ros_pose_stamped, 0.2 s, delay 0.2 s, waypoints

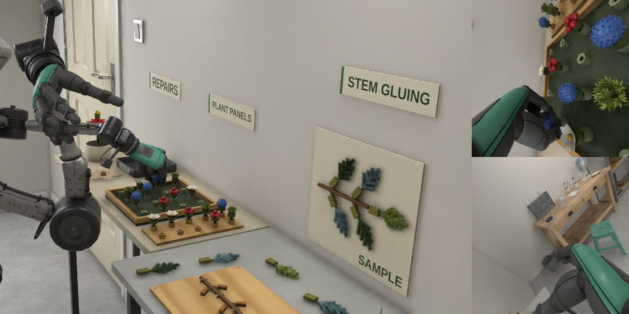R 358 -451 1224, 73 -58 -35, -65 -75 -10, 96, tips 15 -12 123, 21 106 124, 4 106 125, -13 107 122, -28 104 102. L 610 297 840, 31 44 -84, -84 55 -2, 7, tips 16 -30 124, 18 -60 126, 6 -45 62, -10 -43 56, -22 -42 50. Base. Camera 271 -1342 1414, 32 90 -28, 94 -33 3
right_pose: {position: {x: 0.3580, y: -0.4511, z: 1.2235}, orientation: {x: 0.760, y: -0.313, z: 0.547, w: 0.159}}
right_gripper: {position: 0.0960}
right_thumb: {thumb_x: 0.0149, thumb_y: -0.0120, thumb_z: 0.1231}
right_index: {index_x: 0.0211, index_y: 0.1057, index_z: 0.1242}
right_middle: {middle_x: 0.0039, middle_y: 0.1063, middle_z: 0.1253}
right_ring: {ring_x: -0.0126, ring_y: 0.1067, ring_z: 0.1216}
right_little: {little_x: -0.0281, little_y: 0.1044, little_z: 0.1022}
left_pose: {position: {x: 0.6096, y: 0.2968, z: 0.8400}, orientation: {x: -0.458, y: 0.844, z: 0.125, w: 0.250}}
left_gripper: {position: 0.0075}
left_thumb: {thumb_x: 0.0164, thumb_y: -0.0300, thumb_z: 0.1242}
left_index: {index_x: 0.0183, index_y: -0.0599, index_z: 0.1259}
left_middle: {middle_x: 0.0063, middle_y: -0.0451, middle_z: 0.0624}
left_ring: {ring_x: -0.0098, ring_y: -0.0431, ring_z: 0.0557}
left_little: {little_x: -0.0220, little_y: -0.0420, little_z: 0.0504}
base: {forward: 0.0000, left: 0.0000, turn_left: 0.000}

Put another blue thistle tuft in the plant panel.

right_pose: {position: {x: 0.3574, y: -0.4513, z: 1.2239}, orientation: {x: 0.760, y: -0.314, z: 0.547, w: 0.159}}
left_pose: {position: {x: 0.6094, y: 0.2961, z: 0.8395}, orientation: {x: -0.458, y: 0.844, z: 0.125, w: 0.250}}
left_gripper: {position: 0.0084}
left_thumb: {thumb_x: 0.0166, thumb_y: -0.0288, thumb_z: 0.1243}
left_index: {index_x: 0.0181, index_y: -0.0614, index_z: 0.1258}
left_middle: {middle_x: 0.0063, middle_y: -0.0452, middle_z: 0.0624}
left_ring: {ring_x: -0.0100, ring_y: -0.0425, ring_z: 0.0560}
left_little: {little_x: -0.0216, little_y: -0.0420, little_z: 0.0503}
base: {forward: -0.0002, left: 0.0001, turn_left: 0.000}
